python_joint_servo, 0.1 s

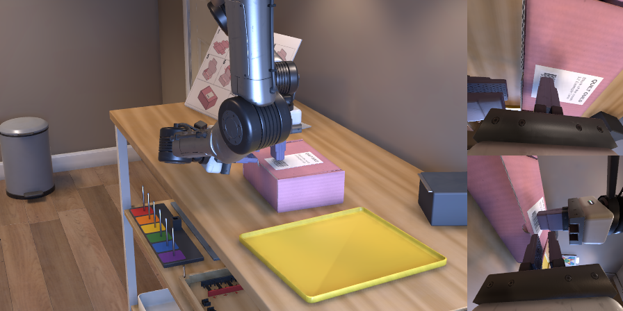R joints 5 5 -103 78 -70 -100 21, 174 49 110, 98 -5 -21, 21 -1 98, 14. L joints 39 25 -104 107 33 -76 3, 242 56 97, 0 0 -100, 100 -5 0, 0. Torso joints 674. Base. Camera -397 -1339 645, 34 88 -34, 93 -36 -1
right.servo_j([0.081, 0.088, -1.796, 1.359, -1.226, -1.745, 0.369])
right.gripper.move(0.014)
left.servo_j([0.681, 0.436, -1.812, 1.871, 0.582, -1.329, 0.056])
left.gripper.move(0.000)
torso.move(0.674)
base.move(0.000, 0.000, 0.000)

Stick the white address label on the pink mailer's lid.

right.servo_j([0.029, 0.210, -1.738, 1.541, -1.319, -1.728, 0.289])
right.gripper.move(0.054)
left.servo_j([0.727, 0.530, -1.802, 2.014, 0.608, -1.378, 0.060])
left.gripper.move(0.040)
